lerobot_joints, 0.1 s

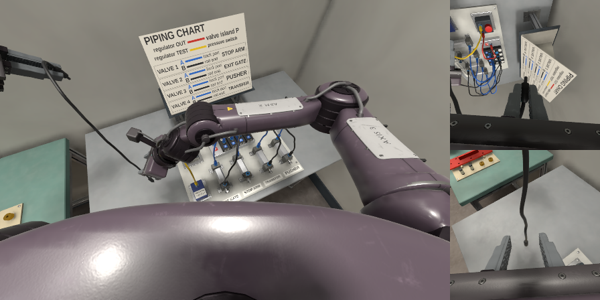R joints 76 6 -93 108 -42 -23 -89, 314 250 1098, 7 71 -70, 100 -10 -1, 42. L joints 110 96 -76 107 -83 31 38, 445 389 1324, 49 -50 -72, 87 37 33, 11. Torso joints 872. Base. Head 0 62. Camera 119 4 1564, 47 0 -88, 0 -100 0
{"right_j1.pos": 75.7, "right_j2.pos": 6.0, "right_j3.pos": -93.0, "right_j4.pos": 107.7, "right_j5.pos": -42.0, "right_j6.pos": -22.9, "right_j7.pos": -88.7, "right_grip.pos": 39, "left_j1.pos": 110.3, "left_j2.pos": 96.3, "left_j3.pos": -75.7, "left_j4.pos": 107.5, "left_j5.pos": -83.3, "left_j6.pos": 30.9, "left_j7.pos": 38.3, "left_grip.pos": 10, "t1.pos": 872.1, "forward.pos": 0.0, "left.pos": 0.0, "turn_left.pos": 0.0, "pan.pos": 0.1, "tilt.pos": 62.0}

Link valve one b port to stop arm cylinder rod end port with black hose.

{"right_j1.pos": 72.9, "right_j2.pos": 4.7, "right_j3.pos": -96.0, "right_j4.pos": 105.8, "right_j5.pos": -39.2, "right_j6.pos": -26.4, "right_j7.pos": -89.3, "right_grip.pos": 39, "left_j1.pos": 110.3, "left_j2.pos": 96.3, "left_j3.pos": -75.7, "left_j4.pos": 107.4, "left_j5.pos": -83.3, "left_j6.pos": 30.9, "left_j7.pos": 38.3, "left_grip.pos": 0, "t1.pos": 872.0, "forward.pos": 0.0, "left.pos": -0.1, "turn_left.pos": 0.0, "pan.pos": 0.0, "tilt.pos": 62.0}
